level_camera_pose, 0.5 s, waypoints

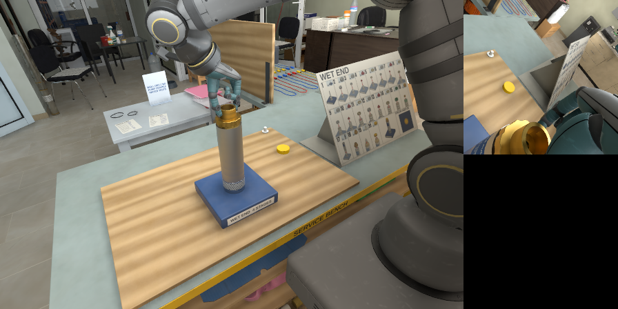R -26 218 507, -2 100 0, 78 2 62, 19, tips 13 18 104, 13 62 105, 5 38 53. Base. Camera 1273, -4 56 83, 100 7 0
R494554377498600500578502562019t500500500i500500500m500500500 B500500500

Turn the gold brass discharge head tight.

R493554376500600500593500538004t503518495i502479494
